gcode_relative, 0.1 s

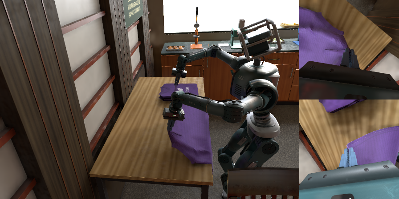R 531 -304 1043, 26 -1 -97, -97 -1 -26, 4. L 530 306 1041, 26 0 -97, 93 26 25, 4. Base. Camera 406 1409 1811, 18 -87 -46, -98 -16 -7

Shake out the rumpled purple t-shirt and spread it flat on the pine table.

T2 G91 G1 X0.0 Y0.0 Z0.0 A0.0 B0.0 C0.0 S0.0
M100 (base) 3.1 -0.2 0.0
